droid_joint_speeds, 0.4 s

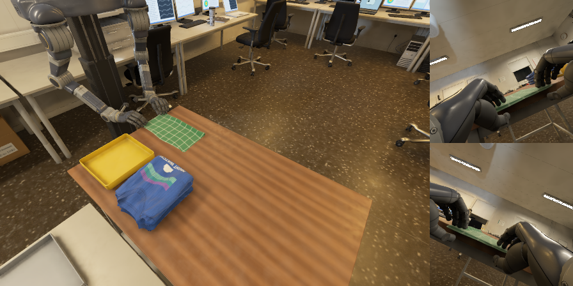R joints -3 -34 -14 81 -1 48 2, 341 -58 798, 80 32 -51, 53 1 85, 22, tips 15 28 124, 21 65 125, 4 66 125, -13 65 121, -28 67 109. L joints -22 -32 -10 81 18 50 -7, 340 59 799, 79 -35 -50, -53 -1 -85, 23, tips 16 -27 124, 21 -65 125, 4 -65 125, -12 -65 122, -28 -67 109. Torso joints 607. Base. Camera 1228 -529 1514, -46 57 -68, 77 64 1

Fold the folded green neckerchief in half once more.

[-0.01, -0.02, 0.01, 0.05, 0.01, -0.05, 0.02, 0.85, 0.000, 0.005, 0.001, 0.000, -0.008, 0.001, -0.001, -0.008, 0.000, 0.000, -0.008, 0.000, 0.000, -0.008, 0.000, 0.01, -0.02, 0.00, 0.07, 0.01, -0.07, -0.01, 0.81, 0.000, -0.002, 0.000, -0.001, -0.001, 0.000, 0.000, -0.001, 0.000, 0.000, 0.008, 0.001, 0.002, 0.007, 0.000, 0.000, 0.000, 0.000, 0.000]
